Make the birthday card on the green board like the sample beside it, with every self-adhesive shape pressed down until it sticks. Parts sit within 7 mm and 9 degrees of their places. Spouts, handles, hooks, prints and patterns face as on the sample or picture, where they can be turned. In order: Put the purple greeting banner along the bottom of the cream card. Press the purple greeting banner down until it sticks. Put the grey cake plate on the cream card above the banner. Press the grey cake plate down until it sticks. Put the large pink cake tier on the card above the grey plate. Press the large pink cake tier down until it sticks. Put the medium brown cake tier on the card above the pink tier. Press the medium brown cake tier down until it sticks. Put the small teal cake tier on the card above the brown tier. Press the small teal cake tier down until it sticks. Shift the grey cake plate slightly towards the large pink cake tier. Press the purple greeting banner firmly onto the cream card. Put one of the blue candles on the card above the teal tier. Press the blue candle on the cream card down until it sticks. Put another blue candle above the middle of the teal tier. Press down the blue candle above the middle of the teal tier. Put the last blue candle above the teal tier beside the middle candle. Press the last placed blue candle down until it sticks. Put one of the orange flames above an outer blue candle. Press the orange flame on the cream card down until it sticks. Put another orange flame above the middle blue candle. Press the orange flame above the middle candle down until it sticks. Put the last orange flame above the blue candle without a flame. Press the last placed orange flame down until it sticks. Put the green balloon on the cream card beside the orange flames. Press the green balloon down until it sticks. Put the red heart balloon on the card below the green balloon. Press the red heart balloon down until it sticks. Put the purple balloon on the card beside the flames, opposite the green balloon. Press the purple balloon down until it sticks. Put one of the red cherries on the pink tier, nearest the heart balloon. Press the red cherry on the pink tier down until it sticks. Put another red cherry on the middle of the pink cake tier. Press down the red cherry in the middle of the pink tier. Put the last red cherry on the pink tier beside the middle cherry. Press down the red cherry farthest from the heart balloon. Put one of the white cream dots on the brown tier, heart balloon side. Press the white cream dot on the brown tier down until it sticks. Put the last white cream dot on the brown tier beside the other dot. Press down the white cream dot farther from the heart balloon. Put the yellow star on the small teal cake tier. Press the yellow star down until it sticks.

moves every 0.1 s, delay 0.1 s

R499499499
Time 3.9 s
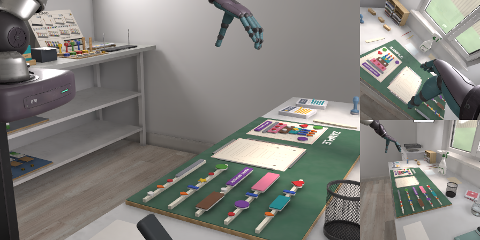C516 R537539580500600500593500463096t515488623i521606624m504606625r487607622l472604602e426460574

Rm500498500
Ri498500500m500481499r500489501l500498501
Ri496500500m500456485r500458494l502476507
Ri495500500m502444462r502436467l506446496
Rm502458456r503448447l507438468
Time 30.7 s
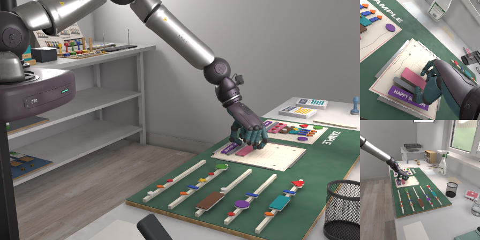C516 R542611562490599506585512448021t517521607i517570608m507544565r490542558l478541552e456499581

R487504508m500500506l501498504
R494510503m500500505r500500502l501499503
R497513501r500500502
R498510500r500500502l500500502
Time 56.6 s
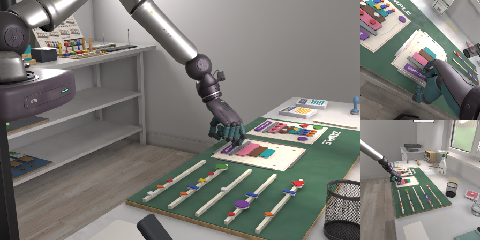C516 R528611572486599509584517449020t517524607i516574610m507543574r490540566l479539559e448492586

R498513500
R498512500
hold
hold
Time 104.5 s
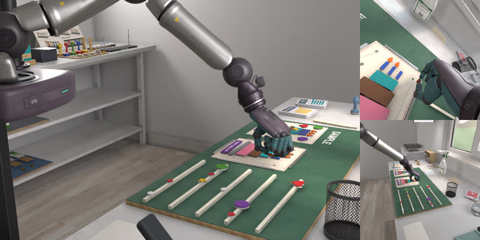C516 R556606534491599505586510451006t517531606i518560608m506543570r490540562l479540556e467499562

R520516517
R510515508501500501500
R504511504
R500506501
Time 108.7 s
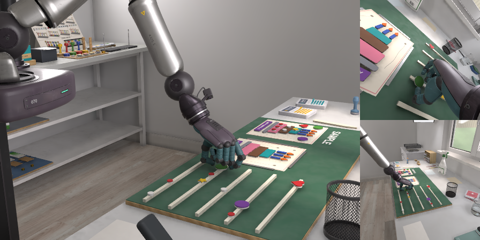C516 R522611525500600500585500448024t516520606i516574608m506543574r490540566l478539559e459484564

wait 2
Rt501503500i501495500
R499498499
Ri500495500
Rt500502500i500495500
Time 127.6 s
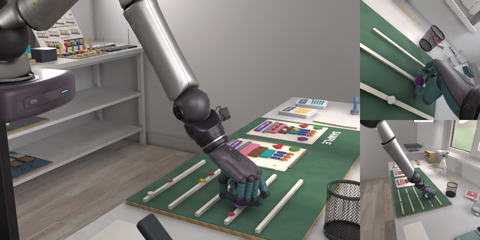C516 R529610473500600500585500448015t517525607i518566608m507544568r490541560l479541554e462483502

R519488542
R526492556
R529496564
R531497567
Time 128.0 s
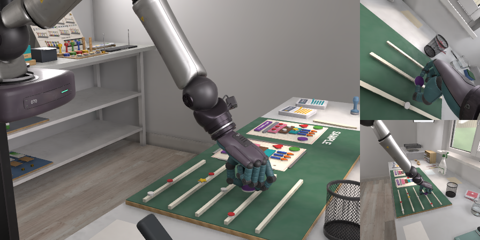C516 R536607488500600500585500448015t517525607i518566608m507544568r490541560l479541554e466482523

R532498568
R532498569
R532498570e494547600
R532497570e488552591
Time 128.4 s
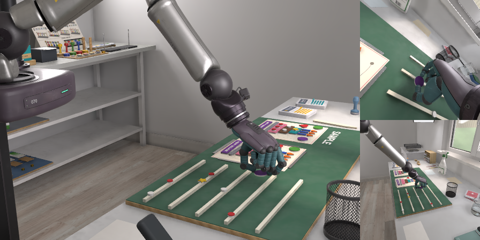C516 R544607506500600500585500448015t517525607i518566608m507544568r490541560l479541554e468489546

R530499567
R527503561
R521509548
R514516533
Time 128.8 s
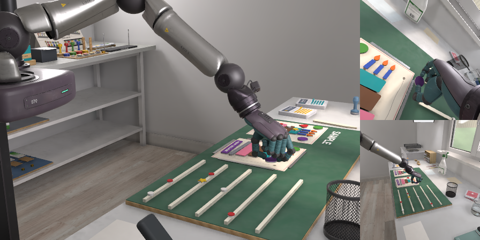C516 R554607527500600500585500448015t517525607i518566608m507544568r490541560l479541554e465504571

R508517519
R503515509
R501509503
hold
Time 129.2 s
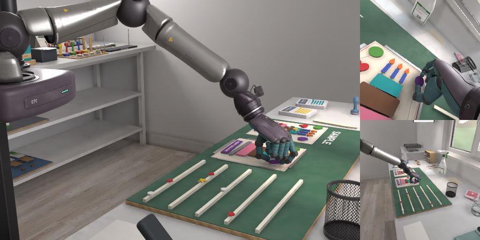C516 R557612533500600500585500448015t517525607i518566608m507544568r490541560l479541554e463514577

hold
hold
hold
Ri500497499l500500501
R499498499501500500500t500501500i500499500l500500501
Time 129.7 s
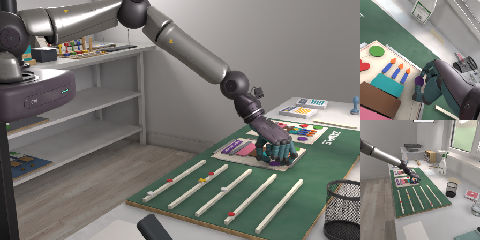C516 R557613533500600500585500448015t517525607i518566608m507544568r490541560l479541554e464515577

R499495499502500503500t500499500i500501500l500500499
R497492500504500506500t500496500i500503500l500500499
R488491505506500509500t500495500i500504500
R480492510506500510500t499498500i499505500m500500503r500500502l501499502
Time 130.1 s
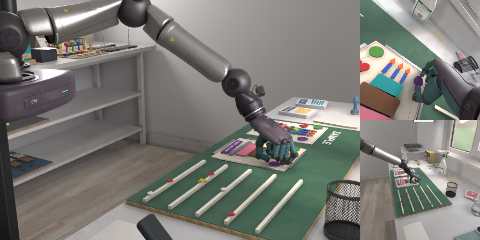C516 R557612533496600502585504448018t517523607i517568608m507544568r490541560l478541554e464514576

R480497510505500508500m500500504r500499504l501498503
R486504507m500500505r500499505
R493510503t500501499r500499503l500499503
R497513500r500500502e502512501
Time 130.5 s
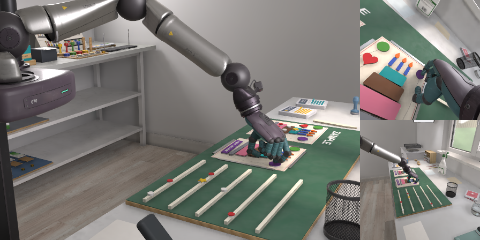C516 R552611537489599507585514448021t517522607i517572608m507543573r490540564l479539557e464509575

R498511500
Rl500500501
hold
Ri499503503
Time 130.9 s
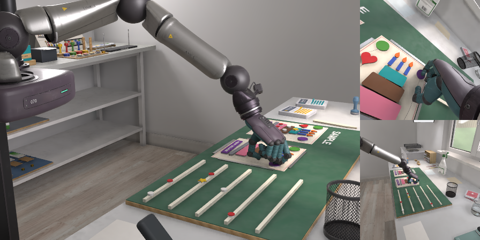C516 R552613536490599507585512448019t517522606i517569605m507543574r490540565l479539559e464511575

Ri499504504
hold
R496506501t501505500i500499504m500500501r500500501l500500501
R496497501i500498503
R493487499
R481482492500500500500t500501500i500501501
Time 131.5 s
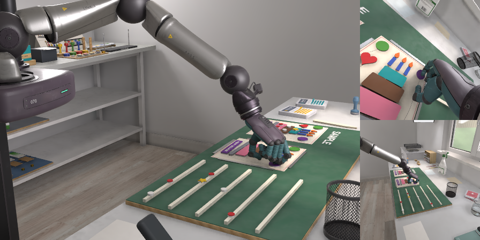C516 R552612536490599507585512448016t517526606i517569606m507543574r490540566l478538560e464511575

R467478481499500498500t500501499i500498499m500500499r500500499l501501499
R452483470498500496500t500504499i501495498m500500497r500500497l501501498
R441490463497500496500t500501500i500497500m499500500r499500500l501500500
R435496459497500496500t500501500r499500500
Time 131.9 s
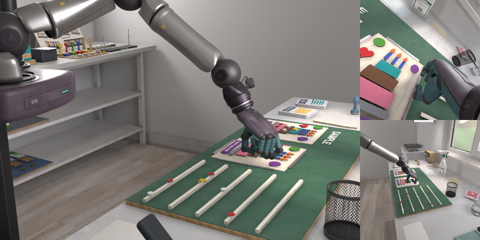C516 R544607532491599506585511448012t518528605i517566607m507544573r490540565l479539559e461500575

R433500458497500496500t500498501i500501501m500500502r500500501l500500501
R437502462497500496500t500501500i500498500m501500500
R446504468497500496500t500500501i500500501m501500500
R461508479497499496500
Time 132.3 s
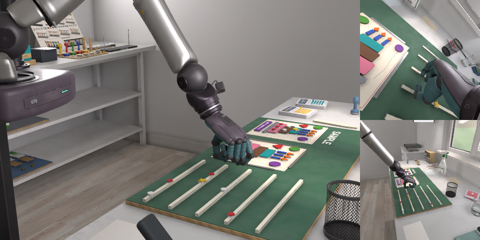C516 R522607517496600503585505447010t518529606i518565607m507543574r490540566l479539559e461476543

R475512488498499496500t500499500m499500500
R487512494
R494510497
hold
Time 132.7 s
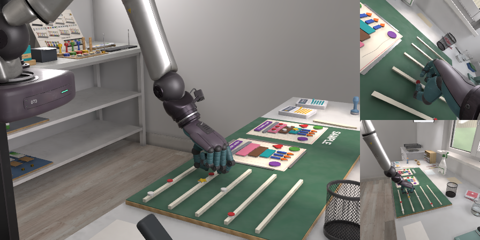C516 R515610514500600500585500448011t517529606i518565608m506543574r490540566l479539559e462475532

R498502500
hold
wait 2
R499500499t500505500i500495499
R500500499
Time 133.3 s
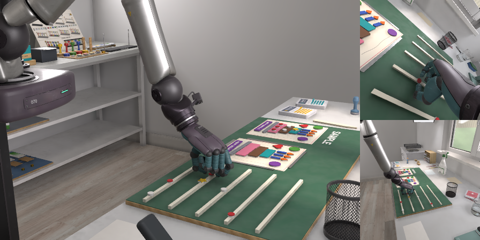C516 R514612513500600501585500448011t517528606i518565608m506543574r490540566l479539559e462476530

Ri501495500
Ri501495500
Rt500499500i501495500
Rt500496500i500495500
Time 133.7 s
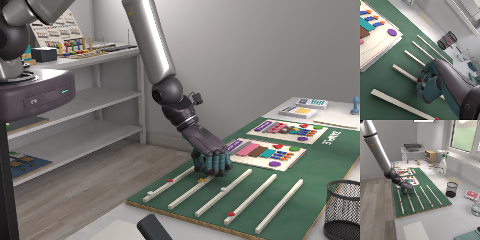C516 R515612513500600501585500448004t517533606i518560608m506543574r490540566l479539559e462476530

Rt500498500i500499500
Rt500502499i500498498
Rt501505499i501497498m501500497r500500497l500500497
R499498500
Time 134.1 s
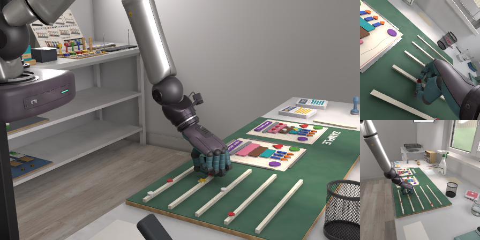C516 R515612513500600501585500448004t517531606i519557608m506543574r490540566l479539559e462476530

R500493501m500500497r500500497
R502487504t500503499i500496499m500500497r500500497l501501498
R509484516t500504498i500496498m500500497l501501498
R517485530t499503498i500496498m500500497r500500497l501501498
